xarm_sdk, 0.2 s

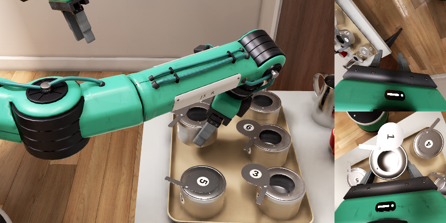R 589 -631 94, -19 37 -91, 89 46 1, 86. L 527 -297 202, 14 -31 -94, 9 95 -30, 45. Camera 74 -1050 663, 54 56 -63, 72 -69 0
right.set_servo_cartesian([589.4, -631.3, 94.2, 179.6, -24.7, 117.5])
right.set_gripper_position(661)
left.set_servo_cartesian([527.1, -297.4, 202.1, -162.5, 9.2, 177.7])
left.set_gripper_position(348)

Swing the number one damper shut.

right.set_servo_cartesian([590.6, -595.5, 123.0, 179.6, -24.8, 115.5])
right.set_gripper_position(585)
left.set_servo_cartesian([527.2, -297.4, 202.3, -162.5, 9.2, 177.7])
